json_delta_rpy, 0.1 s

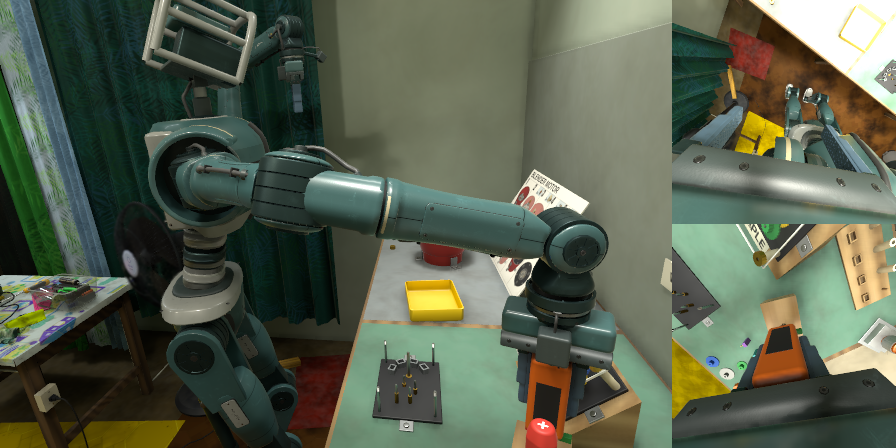R 488 -570 167, -1 1 -100, 79 -62 -1, 42. L 247 251 523, 0 0 -100, 0 -100 0, 110. Base. Camera 203 -937 541, 10 95 -30, 99 -13 -8

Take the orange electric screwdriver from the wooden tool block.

{"right": {"position": {"x": -0.3, "y": -0.1, "z": 16.3}, "grip": 0.29}}
